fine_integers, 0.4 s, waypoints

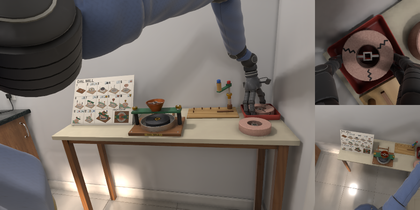R 304 -1166 30, -18 -4 -98, -14 99 -2, 129, tips 0 -76 178, 15 77 178, -15 72 178. Base. Camera -239 -252 428, 83 -46 -32, -52 -85 -12
30360,-116628,3044,2088,-29456,466,12868,0,-7641,17792,1517,7708,17807,-1517,7247,17841,0,0,0

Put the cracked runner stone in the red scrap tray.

30377,-116643,3369,2129,-29460,450,13535,0,-8071,17601,1517,7673,17807,-1517,7571,17826,2,-2,0
